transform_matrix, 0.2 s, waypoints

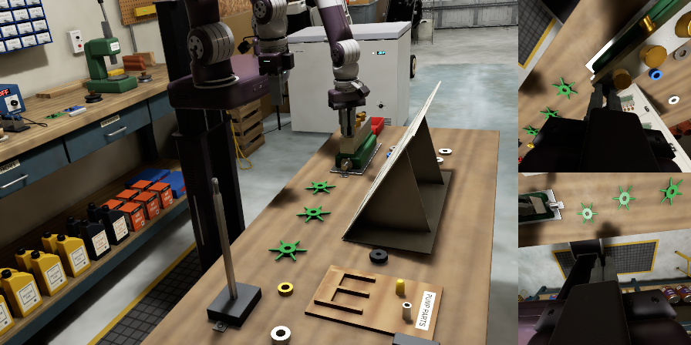R 279 -250 1078, 0 0 -100, 8 -100 0, 5. L 396 -48 930, 0 0 -100, 80 61 0, 12. Base. Camera 777 -1276 1385, -45 80 -40, 89 45 -11
right matrix: 0.997 0.077 -0.004 0.279 0.077 -0.997 0.003 -0.250 -0.004 -0.003 -1.000 1.078; gripper: 0.005
left matrix: -0.605 0.796 -0.003 0.396 0.796 0.605 -0.002 -0.048 0.000 -0.004 -1.000 0.930; gripper: 0.012
base: 0.000 0.000 0.000

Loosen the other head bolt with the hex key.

right gripper: 0.000
left matrix: -0.522 0.853 -0.004 0.396 0.853 0.522 -0.001 -0.049 0.002 -0.004 -1.000 0.930; gripper: 0.022
